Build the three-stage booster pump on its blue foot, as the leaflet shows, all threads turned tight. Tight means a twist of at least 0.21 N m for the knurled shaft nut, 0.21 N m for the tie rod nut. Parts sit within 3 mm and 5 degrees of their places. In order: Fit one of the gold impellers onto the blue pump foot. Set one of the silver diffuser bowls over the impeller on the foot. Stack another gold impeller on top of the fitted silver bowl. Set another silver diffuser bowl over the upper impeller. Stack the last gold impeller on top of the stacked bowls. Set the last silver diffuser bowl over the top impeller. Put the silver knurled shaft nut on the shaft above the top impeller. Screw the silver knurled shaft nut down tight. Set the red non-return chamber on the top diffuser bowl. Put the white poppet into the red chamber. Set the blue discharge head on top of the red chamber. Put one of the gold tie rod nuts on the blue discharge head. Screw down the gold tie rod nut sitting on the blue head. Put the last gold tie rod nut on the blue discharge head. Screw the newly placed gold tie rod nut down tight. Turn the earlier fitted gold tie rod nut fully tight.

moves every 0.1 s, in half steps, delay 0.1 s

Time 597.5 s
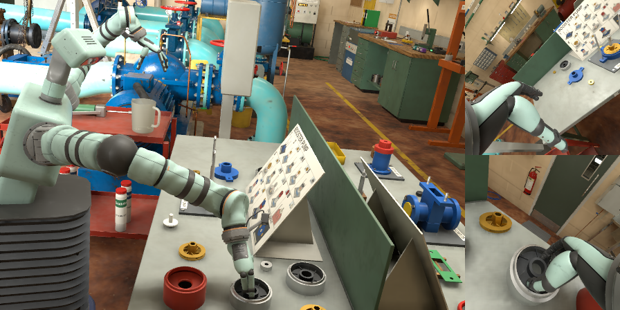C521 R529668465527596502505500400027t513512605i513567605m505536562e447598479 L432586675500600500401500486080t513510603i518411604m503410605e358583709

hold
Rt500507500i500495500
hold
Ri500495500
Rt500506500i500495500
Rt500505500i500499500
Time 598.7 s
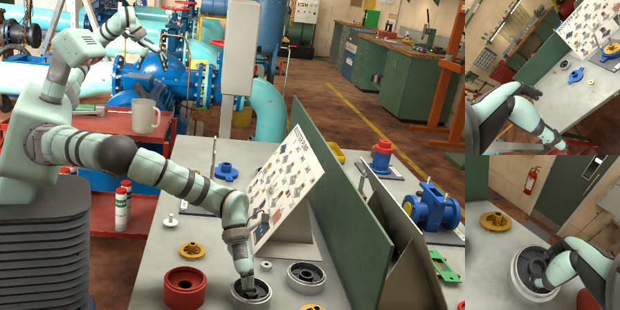C521 R529668465527596502505500400017t513520604i512561605m505536560e447598479 L432586675500600500401500486080t513510603i518411604m503410605e358583709

Rt500510498i501489498
Rm500500497
R497494500
R497486500m500500497
R498472501
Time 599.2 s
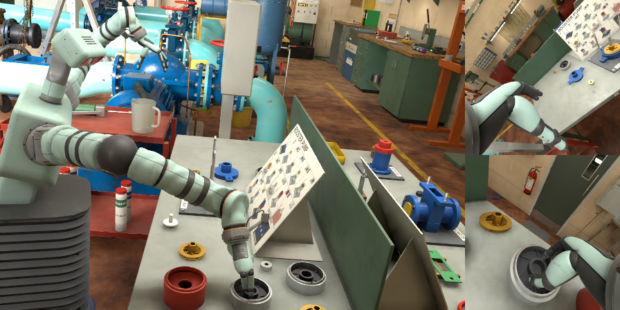C521 R529668465527596502505500400017t513519605i512561605m505537556e447598479 L432586675500600500401500486080t513510603i518411604m503410605e358583709

R498456504t501514497i502486497
R492440519499494498500t501517496i502484496m500501499
R486422540499488498500t502519495i503481495m500501499
R478422562500480500500t502521494i503479494
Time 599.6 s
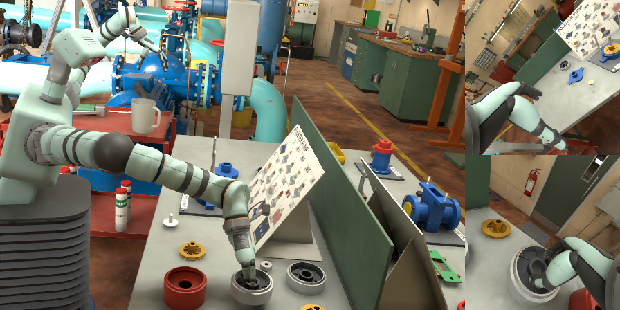C521 R529660467527596502507500400017t513519605i512561605m505537554e444595477 L432586675500600500401500486080t513510603i518411604m503410605e358583709

R475434580500474500500t502523493i503477493
R474442591500472500500t502524492i503476492
R473446597500472500500
R473446597500470500500
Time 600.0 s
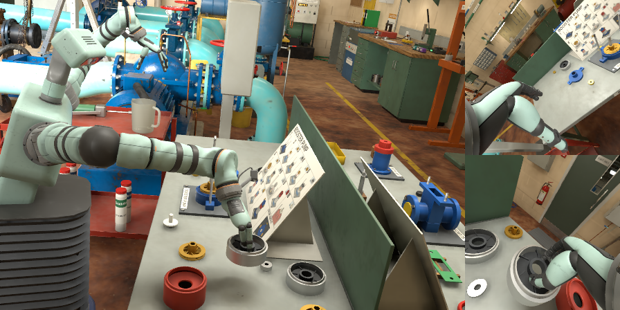C521 R525646483527596506525500403017t513519604i512561605m505537553e439591474 L432586675500600500401500486080t513510603i518411604m503410605e358583709

R474446594501470502500e500480510
R472446595501470502500e504478515
R472446595500470500500e508480516
R472446595500470500500e512478521
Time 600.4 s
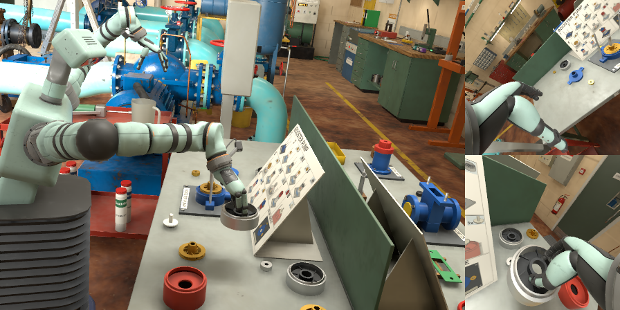C521 R519635505525596512546499411017t513520604i512561605m505537553e438587475 L432586675500600500401500486080t513510603i518411604m503410605e359583709

R472446595501470502500e513474525
R474446594501470502500
R474446594500470500500
R475444596500470500500
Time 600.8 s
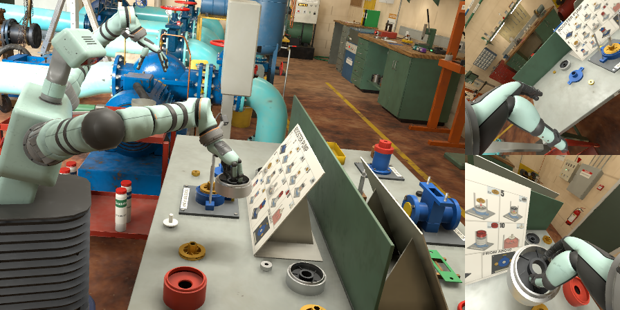C521 R514624526521596517565499424017t513520604i512561605m505537553e440582479 L432586675500600500401500486080t513510603i518411604m503410605e358583709

R474446594501470502500
R472446592503470500500
R472446592502470499500
R474446591500470500500
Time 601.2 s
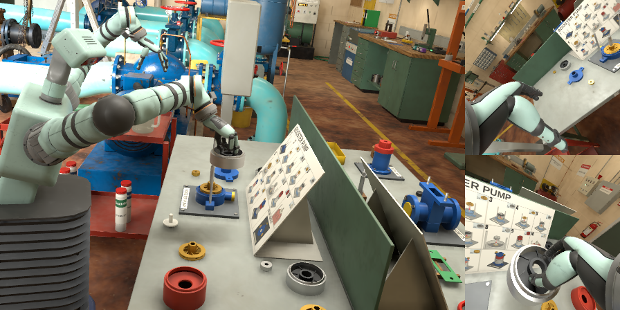C521 R508613547516596522580500440017t513520604i512561605m505537553e443576487 L432587675500600500401500486080t513510603i518411604m503410605e358583709

R474446591500470500500
R472456595502470499500e514472555
R472472598502470499500e516478557
R474504588502472499500e521494550
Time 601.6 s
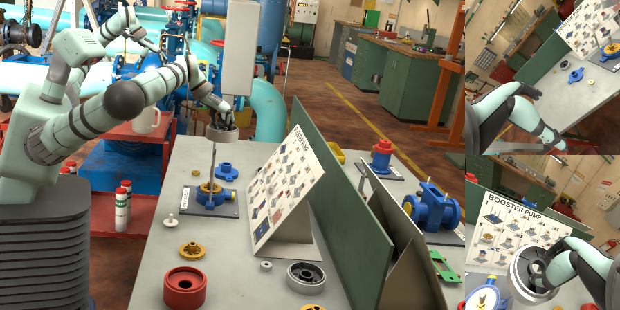C521 R503603568511596525592499461017t513520604i512561605m505537553e446570498 L432586675500600500401500486080t513510603i518411604m503410605e358583709

R480550568501478502500
R489584543501486502500
R496600517502492499500
R497606500
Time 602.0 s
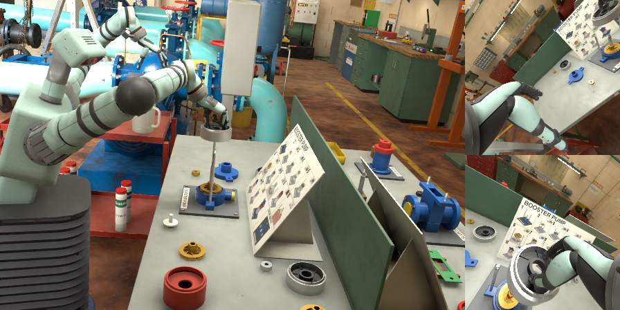C521 R499610584507596526597500476017t513520604i512561605m505537553e451571506 L432587675500600500401500486080t513510603i518411604m503410605e358583709

R496606495
R497602497
R499598498
R497582497
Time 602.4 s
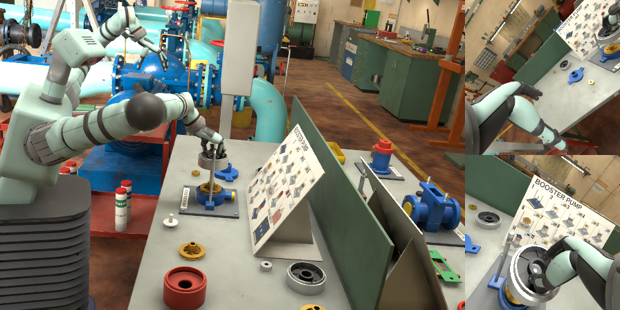C521 R499637585507596526597499478017t513520604i512561605m505537553e457580506 L432586675500600500401500486080t513510603i518411604m503410605e358583709

R497558497
R497532497
R497510497
hold
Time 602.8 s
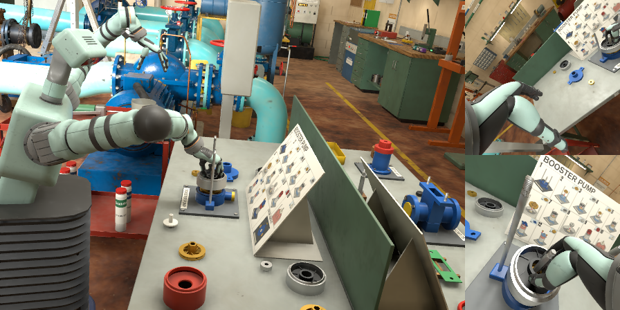C521 R499652585507596527598499478017t513520604i512561605m505537553e461587508 L432587675500600500401500486080t513510603i518411604m503410605e358583709

hold
hold
hold
hold
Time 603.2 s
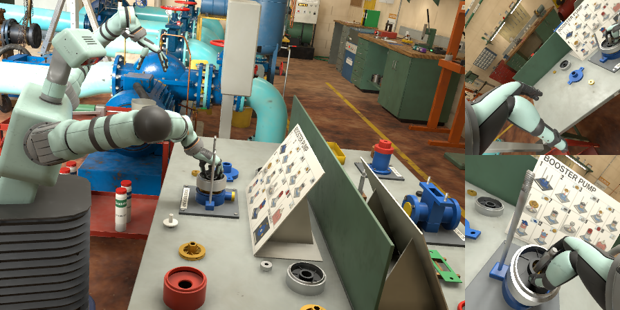C521 R499652585507596527597499478017t513520604i512561605m505537553e461587508 L432587675500600500401500486080t513510603i518411604m503410605e358583709

R497494497
hold
hold
hold
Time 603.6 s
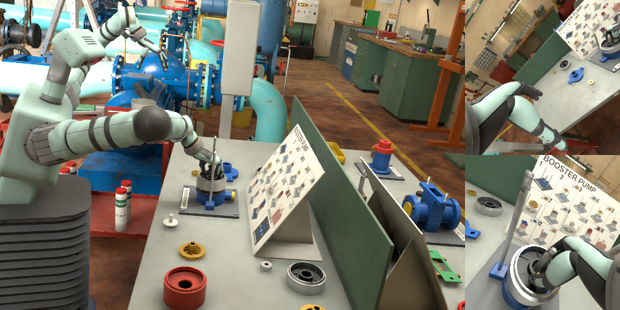C521 R499652585507596527597499478017t513520604i512561605m505537553e461587508 L432587675500600500401500486080t513510603i518411604m503410605e358583709

R499498498
R499502498501500502500
R499506498
R499506498
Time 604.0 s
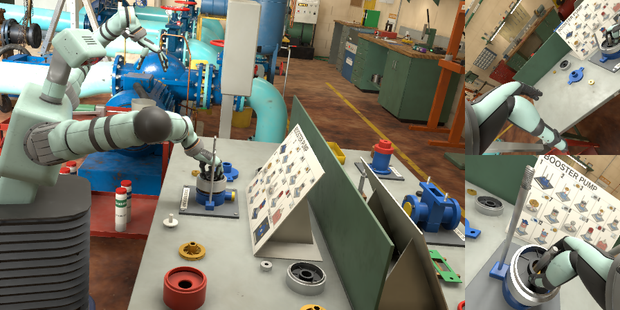C521 R499653585506596527597500478017t513520604i512561605m505537553e461588508 L432587675500600500401500486080t513510603i518411604m503410605e358583709

R499506498
R497506497e502502506
R497506497e502502506
R499506498e504506505
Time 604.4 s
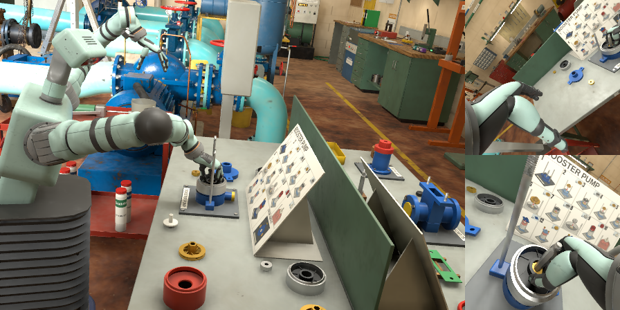C521 R499656585506596527597500478017t513520604i512561605m505537553e461588508 L432587675500600500401500486080t513510603i518411604m503410605e358583709

R499504498e504506505
hold
hold
hold
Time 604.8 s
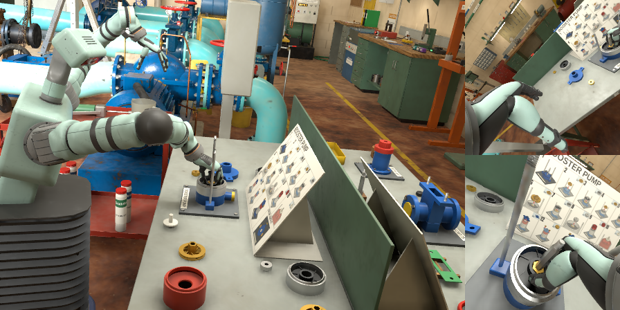C521 R499657585506596527597500478017t513520604i512561605m505537553e462589509 L432586675500600500401500486080t513510603i518411604m503410605e358583709

hold
R499498498t500516496i503484496
Rt500504499i501496499
Rt500499500i500501500
Rt500499500i500501500
Rt500498500i500502500
Rt500498500i500502500
Rt500496500i500504500
Ri500502500
Rt500496500i499500500
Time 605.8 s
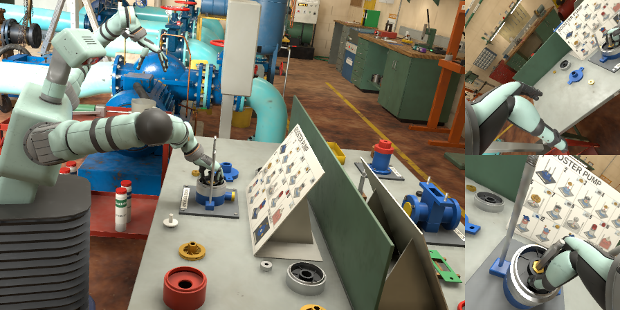C521 R499657585506596527597500478022t513516604i512564605m505537553e462589509 L432587675500600500401500486080t513510603i518411604m503410605e358583709

Ri500499500
hold
hold
R497490500i500499500
R497482500
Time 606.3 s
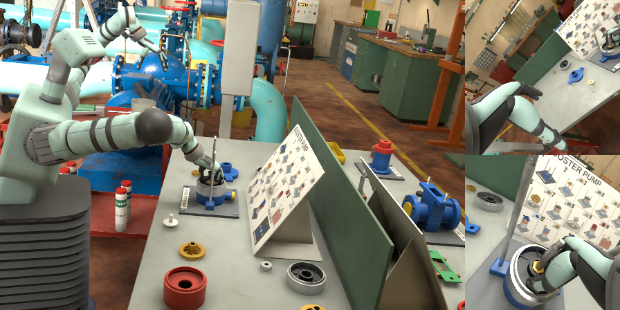C521 R499657585506596527597500478026t513513604i512565605m505537553e462589509 L432587675500600500401500486080t513510603i518411604m503410605e358583709

R499474498m500499503
R499466498t500501500i501500500m500500505
R499446498m500500505
R499424498m500500505
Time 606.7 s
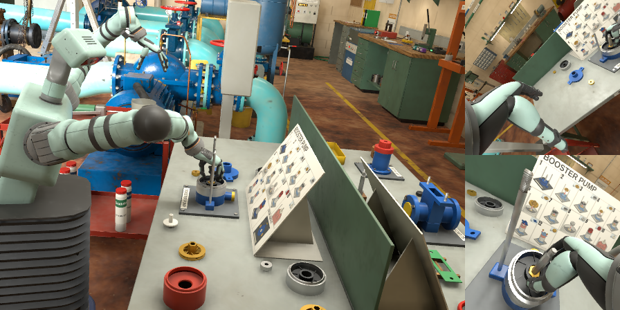C521 R499651585506596527597500478025t513513604i512564605m505537556e460587508 L432587675500600500401500486080t513510603i518411604m503410605e358583709

R499404498m500500505
R497394497
R495392491498498501500
R493394482m500500501
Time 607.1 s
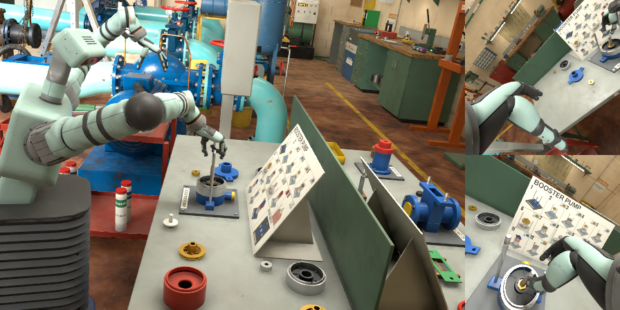C521 R499630584506596527598500478025t513513604i513564605m505537562e456579505 L432587675500600500401500486080t513510603i518411604m503410605e358583709

R489398468496496501500
R485404453493492501500
R479416437490490500500
R476428424488488502500
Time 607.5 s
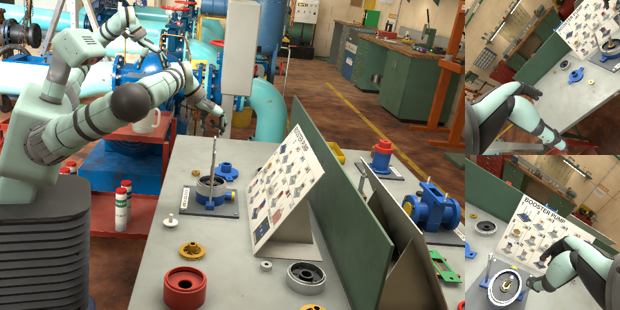C521 R496608576504597523598500483025t513513604i513564605m505537562e449573499 L432587675500600500401500486080t513510603i518411604m503410605e358583709

R476442414486488501500
R474452408484486503500
R472458406484486503500
R472460406483486501500
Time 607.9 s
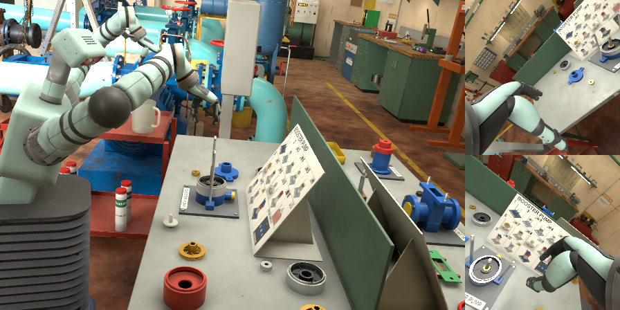C521 R491596557501599514600500493025t513513604i513564605m505537562e440573487 L432586675500600500401500486080t513510603i518411604m503410605e358583709

R472460409484486500500
R473464416486488501500
R480472434487490500500
R486480455492492499500
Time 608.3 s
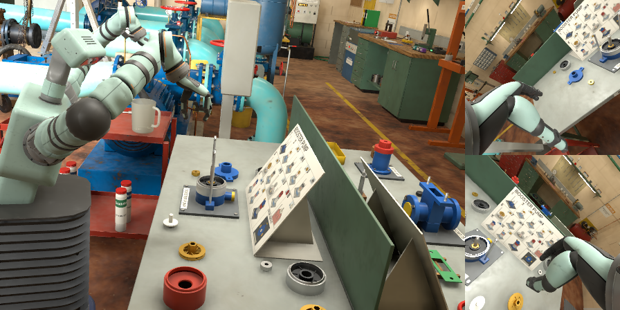C521 R485589539500600505600500502025t513513604i513564605m505537562e432577476 L432586675500600500401500486080t513510603i518411604m503410605e358583709

R492488478
hold
hold
R497498500
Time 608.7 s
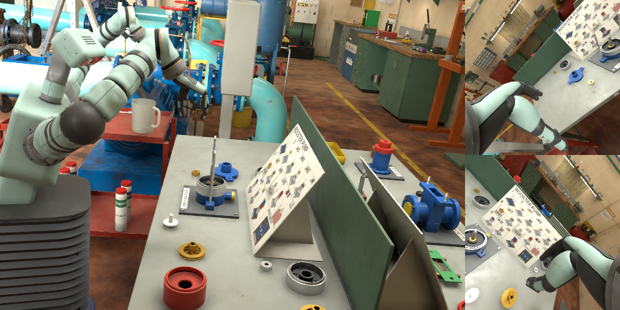C521 R484587533500600501600500506025t513513604i513564605m505537562e430579473 L432586675500600500401500486080t513510603i518411604m503410605e359583709

hold
B504492499
B511479498
B518467497
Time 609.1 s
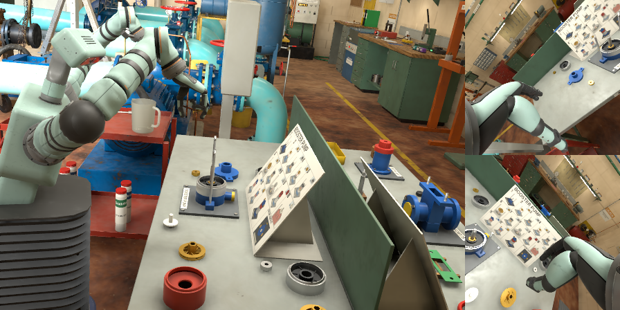C521 R484586532501600500600499505025t513513604i513564605m505537562e431579472 L433587674501600499401501486080t513510603i518411604m503410605e360583708

B523458496
B525454496
R497498497500500500500 B524455496
B521461497
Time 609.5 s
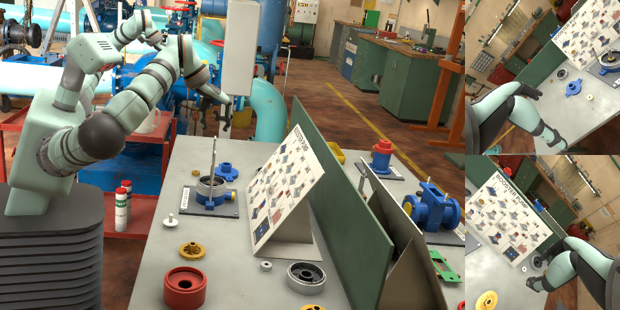C521 R502588514500600501600500504025t513513604i513564605m505537562e444579458 L452587656500600500401500487080t513510603i518411604m503410605e376583694

R488490507 B515472498
B508485499
hold
hold
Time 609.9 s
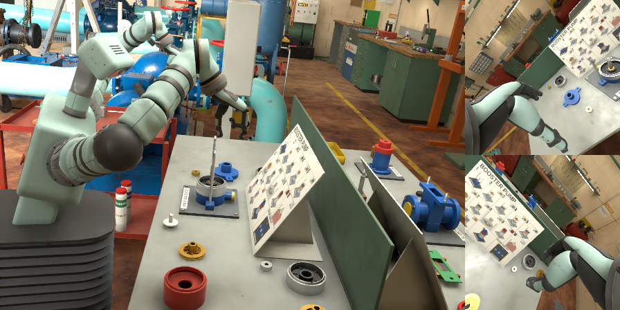C521 R509587505500600501600500504025t513513604i513564605m505537562e454579447 L460586647500600500401500488080t513510603i518411604m503410605e386583684

hold
hold
hold
hold
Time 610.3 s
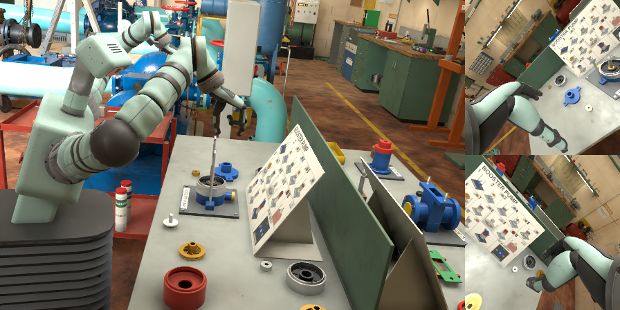C521 R508587506500600500600500504025t513513604i513564605m505537562e454579447 L459586649500600500401500488080t513510603i518411604m503410605e387583684

hold
hold
hold
Li499500500m500507500
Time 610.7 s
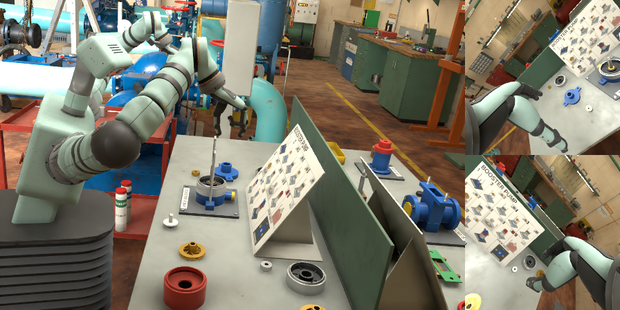C521 R509587506500600501600500504025t513513604i513564605m505537562e454579447 L459586648500600500401500488080t513510603i518411604m503410605e387583684

Li497500500m500525495
Li496500500m501545478
Li496500500m502545461
Lm501529463
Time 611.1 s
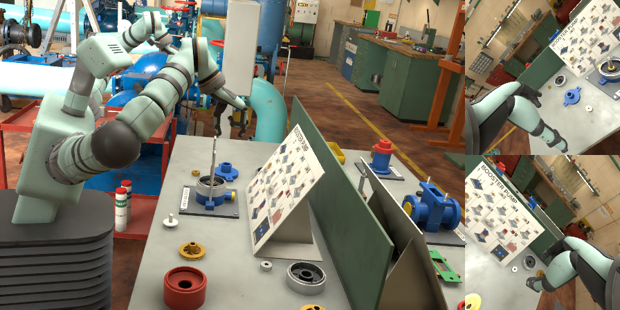C521 R509587506500600501600500504025t513513604i513564605m505537562e454579447 L460586648500600500401500488070t513510603i515411604m505445594e387583684

Lm500510477
Lm501502494
Lm500500497
L501500494t500497501i500504501
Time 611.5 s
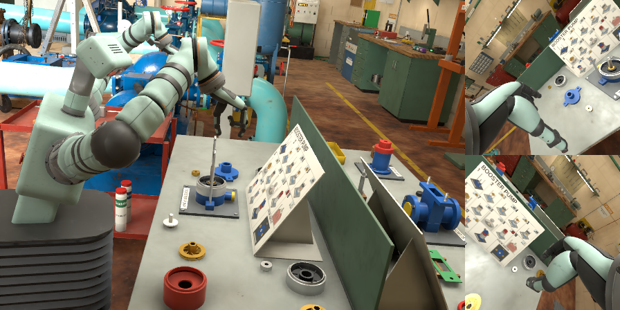C521 R509587506500600501600500504025t513513604i513564605m505537562e454579447 L459586648500600500401500488060t513511603i513412604m505463565e387583684

L504508476500502500500t500492501i500509501
L507518455497506500500t500489501i500512501
L514528432494508499500t500488500i500509499
L518534415494508499500t500489500
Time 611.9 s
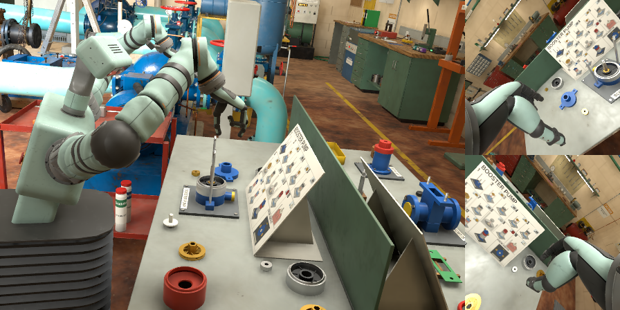C521 R509587506500600501600500504025t513513604i513564605m505537562e454579447 L461590641500600498400500490046t513502605i513424607m505463563e389583683

L519538410494510499500t500488500i500505499
L519540407494510499500t500487500i500509500
L519540404494510499500t500494500i500507500m500500499
L521538405494510499500t501481497i501520497m500500497
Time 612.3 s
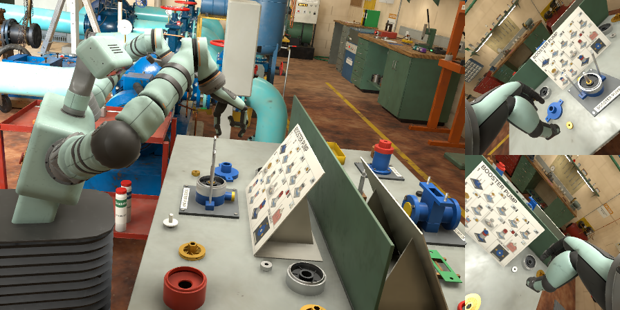C521 R509587506500600501600500504025t513513604i513564605m505537562e454579447 L466599621500600495400500497028t513488605i513432606m505463563e400581681

L519538407492510499500t500499500i500502500m500501500
L519540407492512499500t500498500i500504500
L519540407494512499500t499505501i499494501m500500501
L519540407494510499500
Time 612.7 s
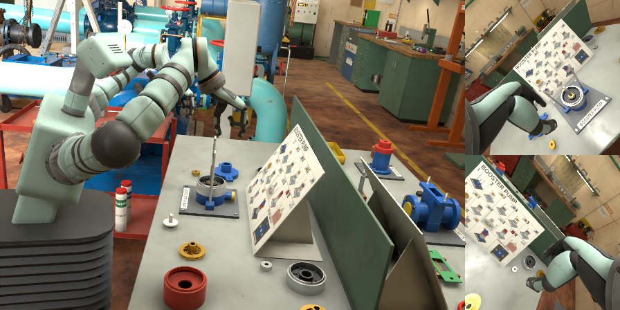C521 R509587506500600501600500504025t513513604i513564605m505537562e454579447 L471608600499600491400500506018t513483604i513440605m505464562e417580674

L521540405493510501500
L522538407492510499500
L520540408493510498500
L520540408494510499500
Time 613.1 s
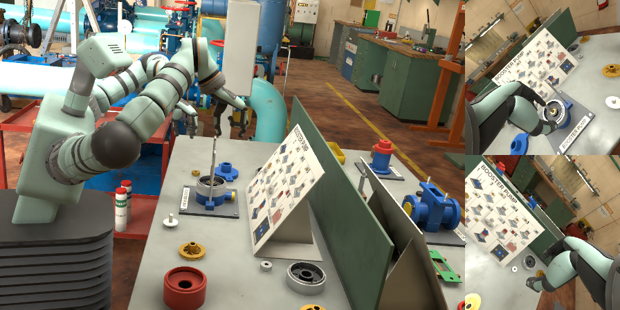C521 R509587506500600501600500504025t513513604i513564605m505537562e454579447 L476618579498599487401499513021t513484605i513437605m505463562e433581662

L522540407493510501500
L522540407492510499500
L520540408494510499500
L520538408494510499500
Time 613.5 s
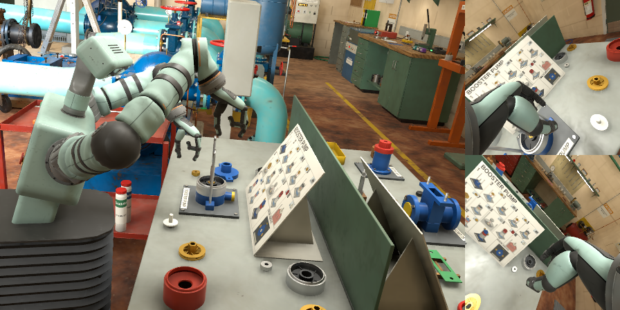C521 R509587505500600501600500504025t513513604i513564605m505537562e454579447 L480627557495598483402499521021t513484605i513437605m505463562e447586646

L520540408492510499500
L520540408492510499500
L523540409494510499500
L523540409494510499500
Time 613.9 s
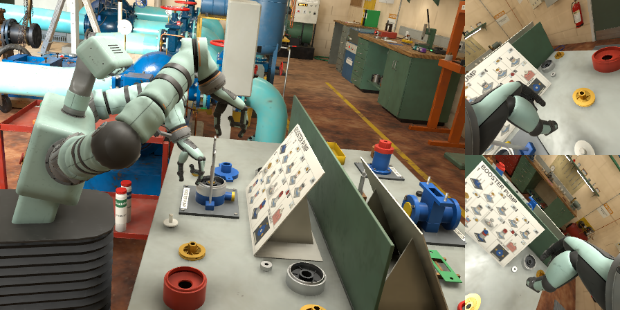C521 R509587505500600501600500504025t513513604i513564605m505537562e454579447 L485637536493598479404499529021t513484605i513437605m505463562e456594629

L520540408493510501500
L520542411493510501500
L521548421494508499500
L518552436496506498500
